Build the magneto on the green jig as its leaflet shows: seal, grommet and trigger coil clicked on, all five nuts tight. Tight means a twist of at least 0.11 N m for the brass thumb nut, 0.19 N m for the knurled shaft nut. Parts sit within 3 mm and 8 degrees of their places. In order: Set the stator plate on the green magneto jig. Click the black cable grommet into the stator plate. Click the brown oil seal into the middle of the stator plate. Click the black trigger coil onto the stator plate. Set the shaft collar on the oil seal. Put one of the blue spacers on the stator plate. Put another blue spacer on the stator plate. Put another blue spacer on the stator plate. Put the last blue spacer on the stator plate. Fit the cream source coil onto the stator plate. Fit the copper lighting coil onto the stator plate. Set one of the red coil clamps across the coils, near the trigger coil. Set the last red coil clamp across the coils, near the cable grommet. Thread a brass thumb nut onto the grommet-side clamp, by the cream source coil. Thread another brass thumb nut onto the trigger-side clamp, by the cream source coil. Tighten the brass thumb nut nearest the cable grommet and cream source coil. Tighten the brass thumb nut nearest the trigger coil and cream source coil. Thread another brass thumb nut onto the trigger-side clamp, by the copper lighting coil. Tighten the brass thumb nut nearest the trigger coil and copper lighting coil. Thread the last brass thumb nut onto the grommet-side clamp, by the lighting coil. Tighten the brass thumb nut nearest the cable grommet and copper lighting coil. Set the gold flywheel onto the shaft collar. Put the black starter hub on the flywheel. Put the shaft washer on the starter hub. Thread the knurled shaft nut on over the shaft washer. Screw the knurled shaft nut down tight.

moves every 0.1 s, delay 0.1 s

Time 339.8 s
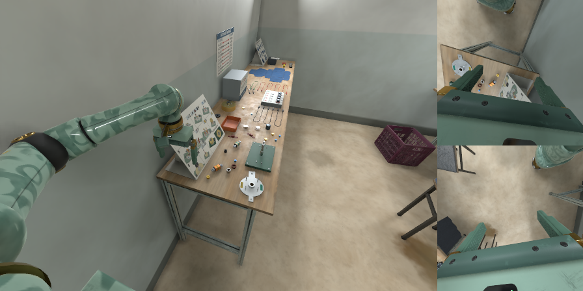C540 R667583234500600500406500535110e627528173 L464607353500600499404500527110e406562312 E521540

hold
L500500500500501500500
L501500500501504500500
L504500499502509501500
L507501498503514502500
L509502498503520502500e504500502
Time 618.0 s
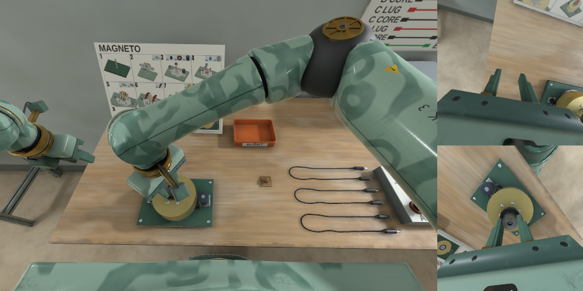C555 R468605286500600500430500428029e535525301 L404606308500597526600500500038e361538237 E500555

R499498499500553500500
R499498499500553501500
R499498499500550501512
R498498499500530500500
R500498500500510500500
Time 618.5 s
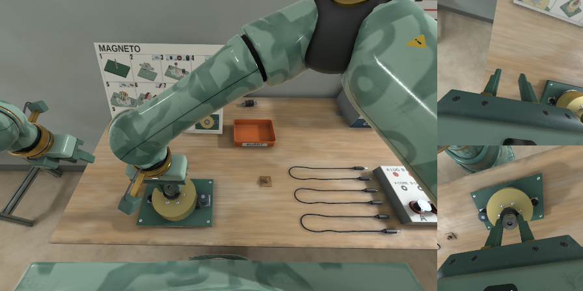C555 R468605286500600500401500516041e531516298 L404606308500597526600500500038e361538237 E500555

hold
R501500500500496500500
R500500499500476500500
R500499499500455500500
R501499500500447500500
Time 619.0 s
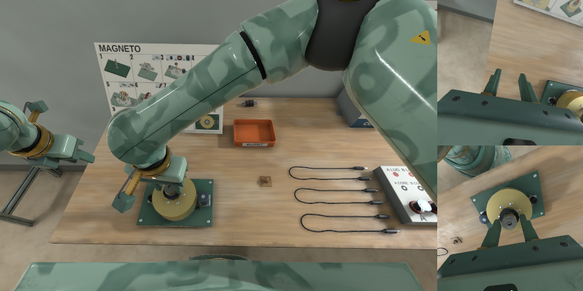C555 R468605286500600500400500494041e533519299 L404606308500597526600500500038e362538237 E500555

R501500500500446500500
R500500500501445500500
R500500500501445500500
R500500499500445500500
R501500499500445500500e507522503
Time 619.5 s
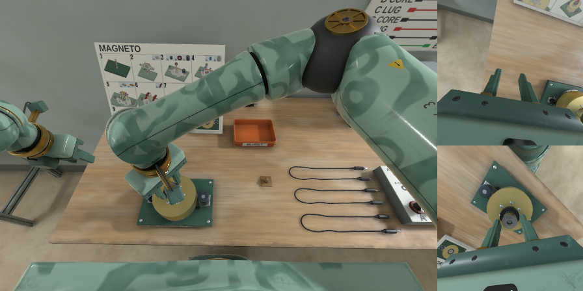C555 R468605286500600500455500411041e537530302 L404606308500597526600500500038e361538237 E500555

R501500500500445500500
R500500500500445500500
R500500499500446500500
R500500499500446500500
R501500500501446500500
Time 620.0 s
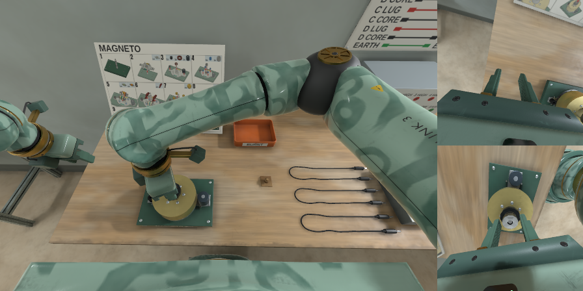C555 R468604286500600500557500418041e539541302 L404606308500597526600500500038e361538237 E500555

R501500500501446500500e502520498
R500500500500445500500
R500500500500445500500
R500500499500446500500
R500500499500446500500
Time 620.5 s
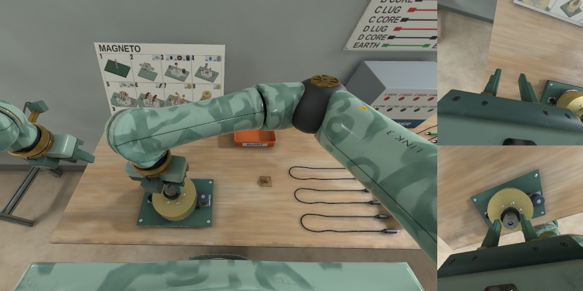C555 R468604286500600500600500509041e540550301 L404606308500597526600500500038e361538237 E500555

R501500499500445500500e501519495
R501500499500445500500
R500500500500446501500
R500500500500446501500
R500500499500446500500e498518493
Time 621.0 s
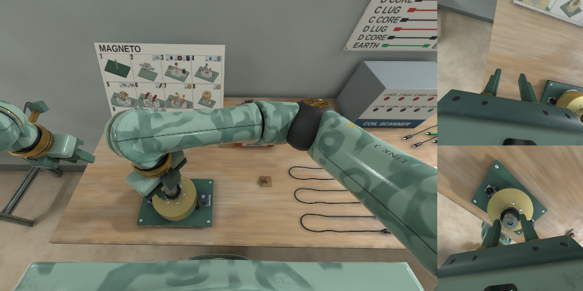C555 R468605286500600500541500591041e540560298 L404606308500597526600500500038e361538237 E500555

R500500499500446500500
R500501500500445500500
R500501500500449500460e497516491
R501500499500469500500
R501500499500489500500
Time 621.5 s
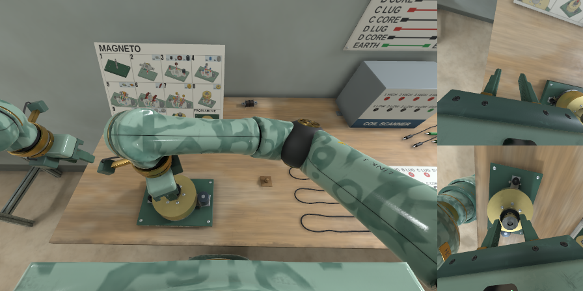C555 R468605286500600500448500585031e538568294 L404606308500597526600500500038e361538237 E500555

hold
hold
hold
R500500499501524500500
R500500499501548500500
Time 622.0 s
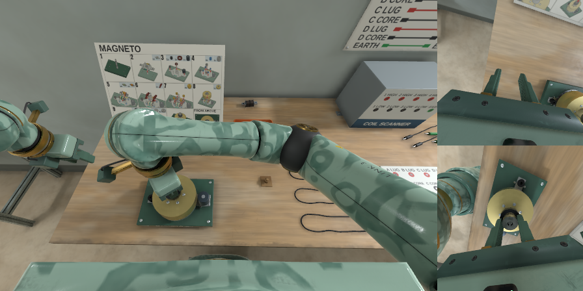C555 R468605286500600500457500590031e539567294 L404606308500597526600500500038e361538237 E500555

R500500499500555500500e502485508
R500500499500555500500
R500499499500555500500
R500499499500555499500e501484506
R500499499500555499500
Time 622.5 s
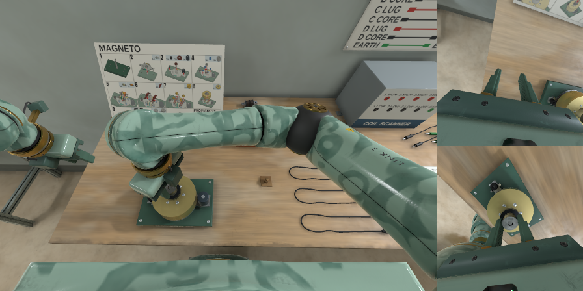C555 R468605286500600500558500582031e540558298 L404606308500597526600500500038e361538237 E500555

R500499499500554500500
R500499499500554500500
R500499499500555499500e499483504
R500499499500554499500
R500499499500554499500
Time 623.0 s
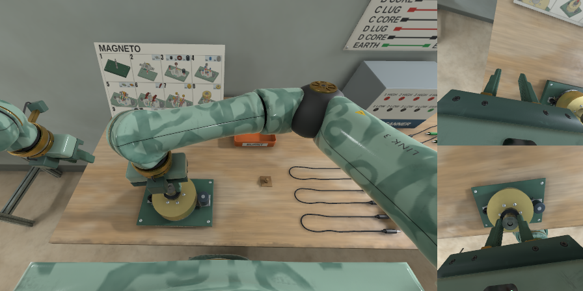C555 R468605286500600500600500491031e540549301 L404606308500597526600500500038e361538237 E500555

R500499499500555499500
R499499499500555500500e496484501
R499499499500555500500
R499498499500555500500
R499498499500555500500
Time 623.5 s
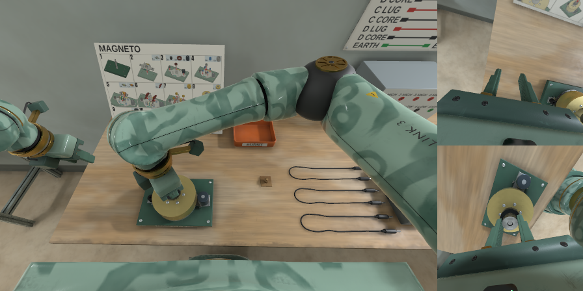C555 R468605286500600500541500409030e538539302 L404606308500597526600500500038e361538237 E500555

R499498500500555500500
R499498500500554500500
R499498500500555500500e497485499
R499498500500555500500
R499498500500554500500
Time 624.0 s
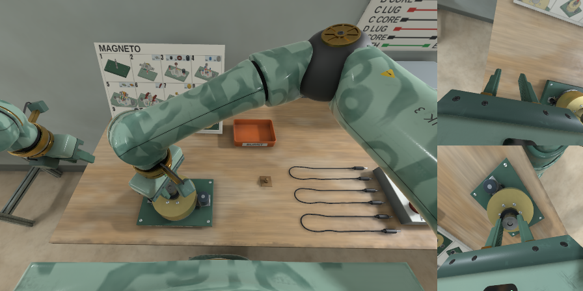C555 R469605286500600500440501420030e536529301 L404606308500597526600500500038e361538237 E500555

R498498500500554501500
R498498500500554501500
R498498500500555500500
R498497500500551501511
R498497500500531501500
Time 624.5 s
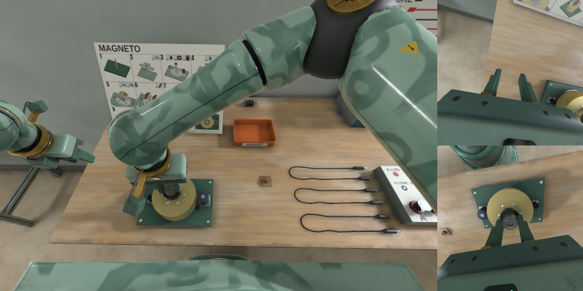C555 R468605286500600500401500511039e532518298 L404606308500597526600500500038e361538237 E500555

R499498500500510500500
hold
R501500500500496500500
R501499500500476500500
R501499500501455500500
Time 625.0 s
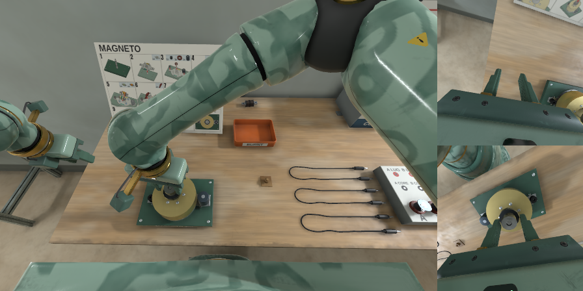C555 R468605286500600500400500504041e533518299 L404606308500597526600500500038e361538237 E500555

R501499500500447500500
R500500499500446500500
R500500499500446500500
R500500499500445500500
R501500500501445500500
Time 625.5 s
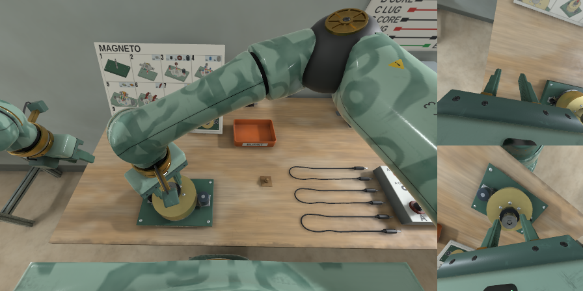C555 R468605286500600500447500415041e537529301 L404606308500597526600500500038e361538237 E500555

R501500500501446500500
R500500499500446500500
R500500499500446500500e503522500
R500500500500446500500
R501501500500445500500
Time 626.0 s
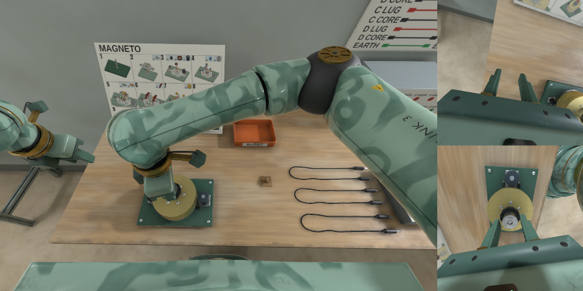C555 R468605286500600500548500412041e539540302 L404606308500597526600500500038e361538237 E500555

R501501500501446500500
R500500499501445500500
R500500499500446500500e501519497
R500500499500446500500
R500500500500446500500
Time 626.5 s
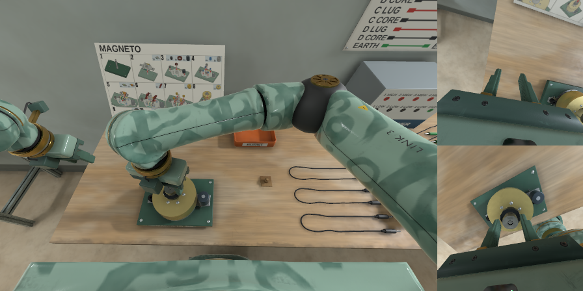C555 R468605286500600500600500498041e540550301 L404606308500597526600500500038e361538237 E500555

R500500500500445500500
R501500499500445500500e500520495
R501500499500446500500
R500500500500446501500
R500500500500445501500
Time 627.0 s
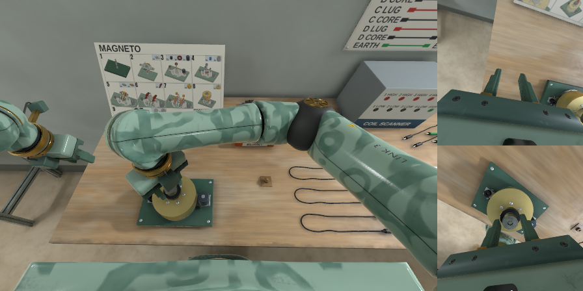C555 R468605286500600500560500580041e540557299 L404606308500597526600500500038e361538237 E500555

R500500499500445500500
R500500499500445500500e497517492
R500500499500446500500
R501501499500450500460
R501501500500469500500
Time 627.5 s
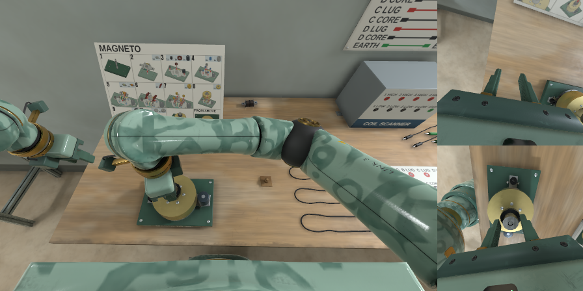C555 R468605286500600500452500588031e539567294 L404606308500597526600500500038e362538237 E500555

R500501499500490500500
hold
hold
hold
R500501499500524500500e501497502
R500501499500548500500
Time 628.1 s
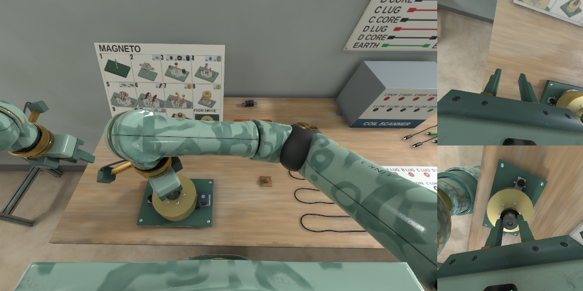C555 R468605286500600500448500586031e538567294 L404606308500597526600500500038e361538237 E500555

R500501499500555500500
R500500499500555500500e502485507
R500500499500556500500
R500500499500555500500
R500500499500554499500e500484505
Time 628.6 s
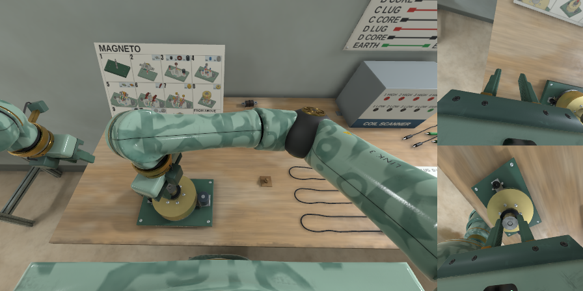C555 R468605286500600500548500588031e540558298 L404606308500597526600500500038e361538237 E500555

R500500499500555499500
R500500499500556500500
R500500499500554500500
R500500499500554499500e498485503
R500500499500555499500
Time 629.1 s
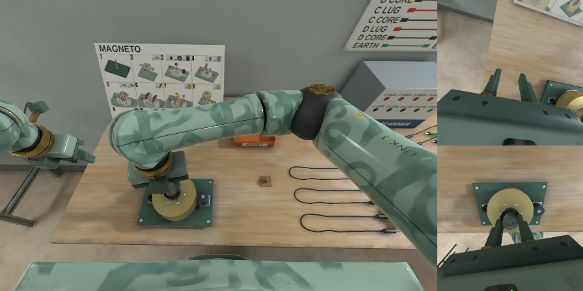C555 R468605286500600500599500511031e540551301 L404606308500597526600500500038e361538237 E500555

R500500499500555500500
R499500499500554499500
R499499499500555499500
R499499499500555500500e497485501
R499499499500554500500
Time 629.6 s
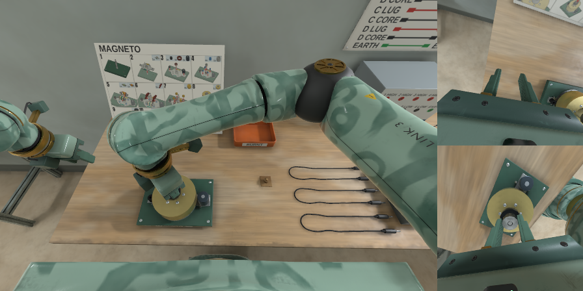C555 R468606286500600500558500419031e539541302 L404606308500597526600500500038e361538237 E500555

R499499500500554500500
R499499500500554500500
R499499500500555500500
R499499500500555500500
R499499500500555500500
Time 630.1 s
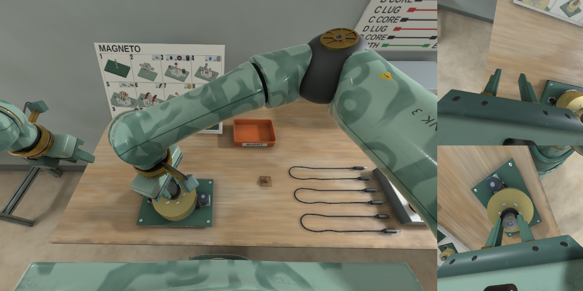C555 R469606286500600500449500414031e536529301 L404606308500597526600500500038e361538237 E500555

R499499500500555500500e496483497
R498499500500555500500
R498499500500555501500
R498498500500551501510
R498498500500531500500
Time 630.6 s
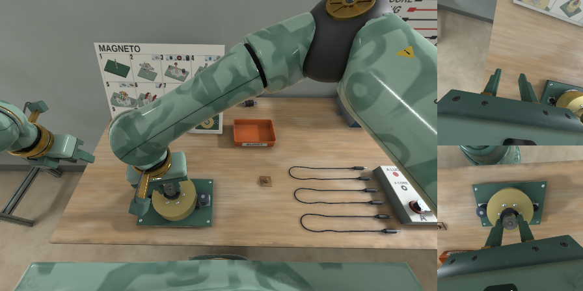C555 R469606286500600500400500501031e532519299 L404606308500597526600500500038e361538237 E500555

hold
R501500500500501501500
R501500500500496501500
R501499500500476500500
R500499500501456500500
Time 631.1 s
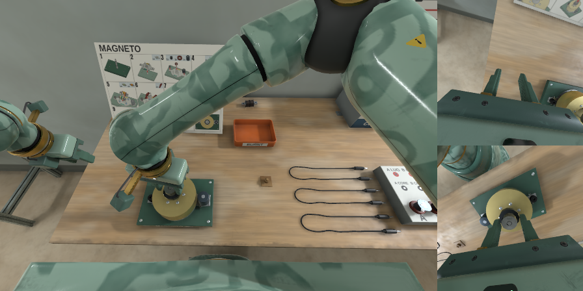C555 R468605286500600500401500512041e533519299 L404606308500597526600500500038e361538237 E500555

R500499500501448500500
R501500499500445500500
R501500499500445500500
R500500500500445500500
R500500500500446500500
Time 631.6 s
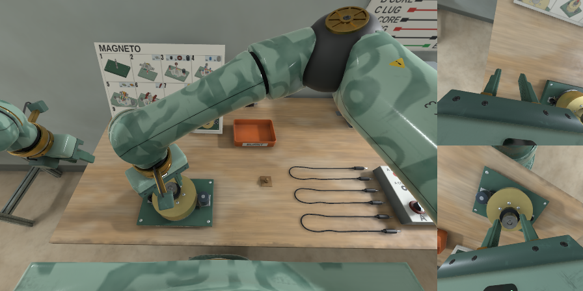C555 R468605286500600500430500429041e536527301 L404606308500597526600500500038e361538237 E500555

R500500499501445500500e505522502
R501500499501446500500
R501500500500445500500
R500500500500446500500
R500501499501445500500
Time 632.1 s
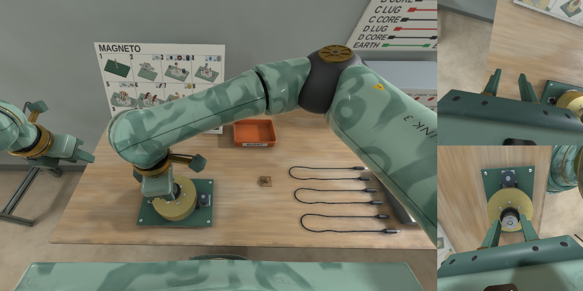C555 R468605286500600500537500407041e539540302 L404606308500597526600500500038e361538237 E500555

R500501499501445500500
R501500499500446500500e503519498
R501500500500445500500
R500500500500445500500
R500500499500445500500
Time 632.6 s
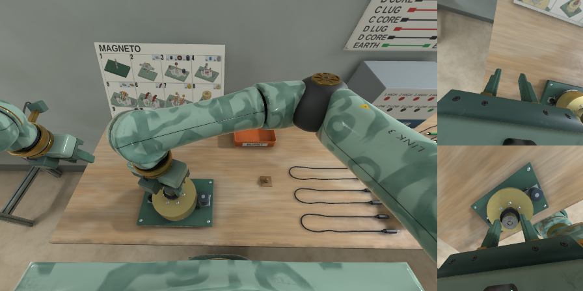C555 R468605286500600500599500487041e540550301 L404606308500597526600500500038e361538237 E500555

R500500499500446500500e500518495
R500500500501446500500
R500500500500446501500
R500500499500445500500e500518494
R501500499500445500500
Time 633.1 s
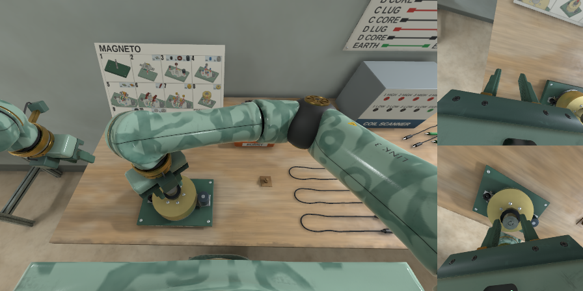C555 R468605286500600500560500580041e540560298 L404606308500597526600500500038e361538237 E500555

R501500499500446500500
R501500500500446500500
R500500500500445500500e497519491
R500501499500449500460
R500501499500469500500
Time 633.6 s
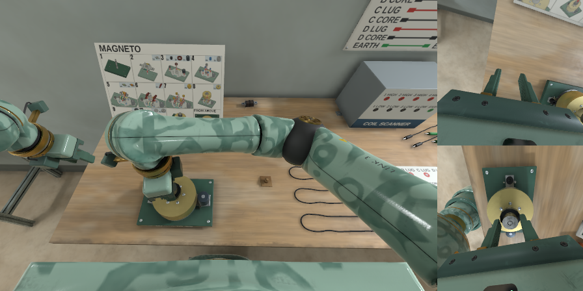C555 R468605286500600500460500592041e538568294 L404606308500597526600500500038e361538237 E500555

R500500500500490500500
hold
hold
hold
R500500499500523500500
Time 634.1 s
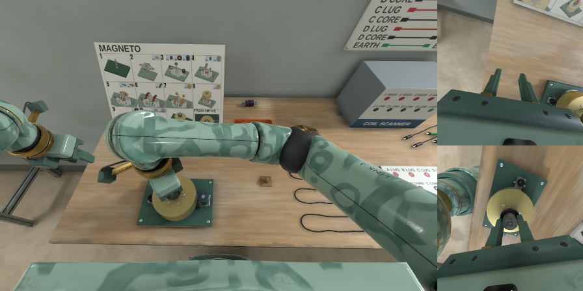C555 R468605286500600500445500583030e538569293 L404606308500597526600500500038e361538237 E500555

R500500499500547500500
R500500499500554500500e503486507
R500499499500554500500
R500499499500554500500
R500499499500555500500e502484507
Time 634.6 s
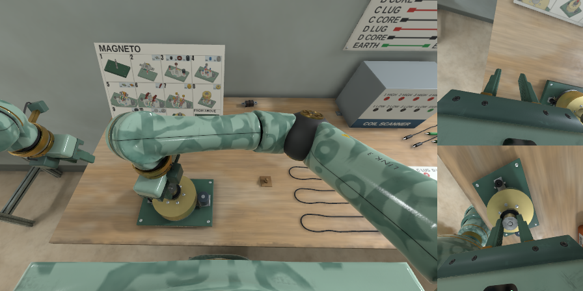C555 R468606286500600500538500592029e539561297 L404606308500597526600500500038e361538237 E500555

R500499499500555500500
R500499499500554500500
R500499499500554500500e500484504
R500499499500554499500
R500499499500554499500
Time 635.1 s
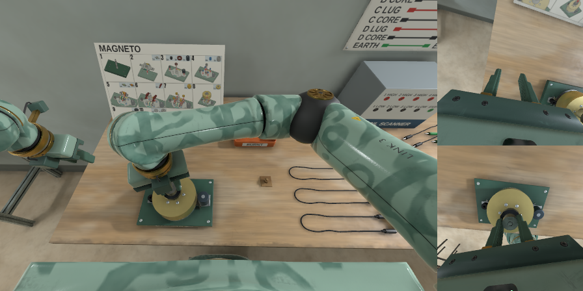C555 R468606286500600500599500513029e540552300 L404606308500597526600500500038e361538237 E500555

R500499499500554500500e498484504
R500499499500555500500
R499499499500554499500
R499499499500554499500
R499499499500555500500e496485500
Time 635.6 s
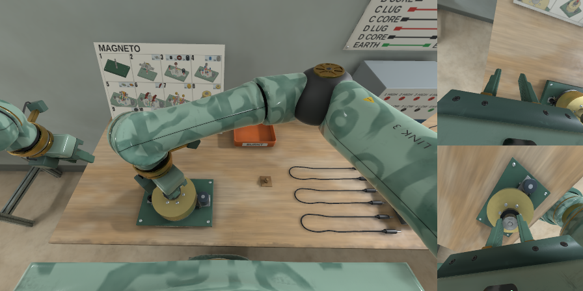C555 R468606286500600500561500421029e539541302 L404605308500597526600500500038e361538237 E500555

R499498499500555500500
R499498499500554500500
R499498500500553500500
R499498500500554500500
R499498500500555500500
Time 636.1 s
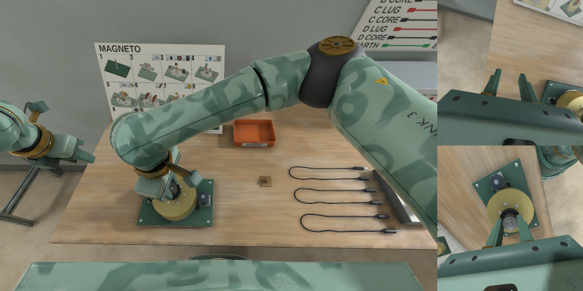C555 R469606286500600501462501408029e537532302 L404606308500597526600500500038e361538237 E500555

R499498500500555500500
R499498499500557500500e495483497
R500498499500556500500
R499498498500555500500
R499498499500552501500
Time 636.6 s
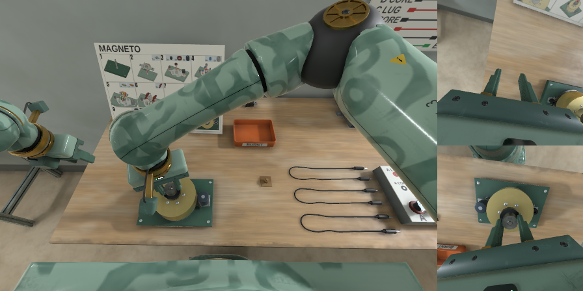C555 R469606286501600500401501486032e534522300 L404606308500597526600500500038e361538237 E500555

R499498499500533501500
R498498499500512500500
hold
hold
R498499500500516500500
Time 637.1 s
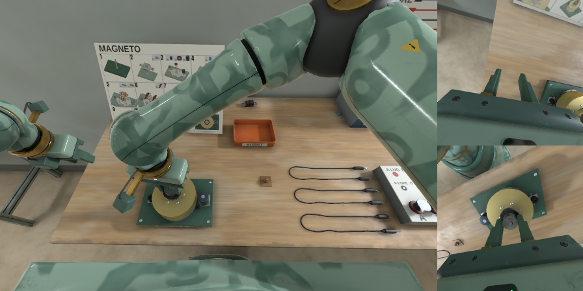C555 R469606286500600500401501516031e532519299 L404606308500597526600500500038e361538237 E500555

R498498500500530501500
R498498499500522501500
hold
hold
R498499500500503500513
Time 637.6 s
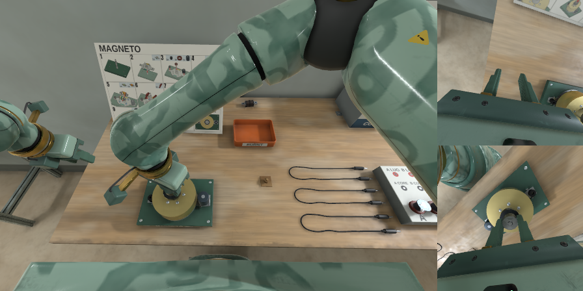C555 R469606286500600500409500542029e531516297 L404606308500597526600500500038e361538237 E500555

hold
R498499500500502501500
R500499500
R502496500500498500500
R504480500500488500500
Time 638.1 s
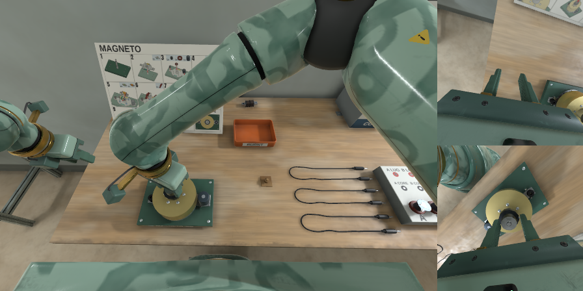C555 R468605286500600500409500542042e531516298 L404606308500597526600500500038e361538237 E500555

R507464501499477501500
R520462505497465500500
R532470507496456500500
R539482509496452499500
R543492510497450498500e542518510
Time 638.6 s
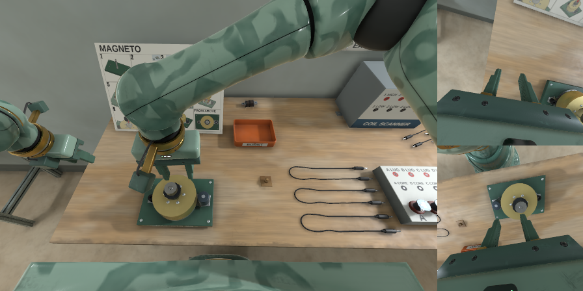C555 R481589289501600495403500475042e549513302 L404606308500597526600500500038e361538237 E500555

R548498512497449498500
R552503513497451497500
R555506513498453496500
R556508513498454496500
R556508513499455496500e547521492
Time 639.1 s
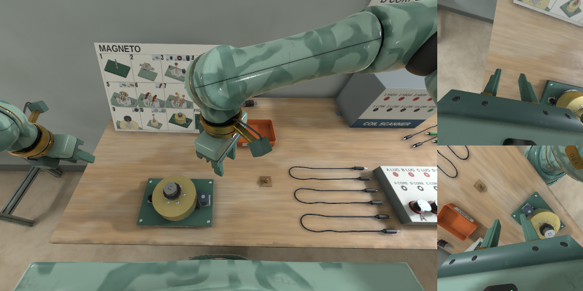C555 R509590297510599496462500408042e575524303 L404606308500597526600500500038e361538237 E500555

R556508513500456496500e548522488
R555508513500456495500e546521485
R555509513501456495500
R555508513501456496500
R555508512502456496500
